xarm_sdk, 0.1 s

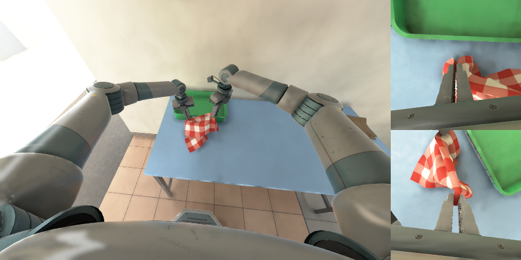R 692 -58 217, 2 13 -99, 75 -65 -7, 11. L 752 113 112, 10 -16 -98, 16 -97 17, 4. Base. Head 5 52. Camera 133 7 779, 61 5 -79, 9 -100 0
right.set_servo_cartesian([692.3, -57.8, 216.7, -175.7, -6.5, 48.7])
right.set_gripper_position(72)
left.set_servo_cartesian([751.7, 112.9, 112.4, 169.9, -4.3, 10.2])
left.set_gripper_position(28)
base.move(0.0, 0.0, 0.0)
head.move(5.1, 52.1)

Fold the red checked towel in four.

right.set_servo_cartesian([726.0, -57.1, 213.4, -174.6, -7.5, 52.1])
right.set_gripper_position(35)
left.set_servo_cartesian([762.6, 117.9, 98.0, 169.3, -5.6, 9.3])
left.set_gripper_position(9)
base.move(0.0, -0.1, 0.0)
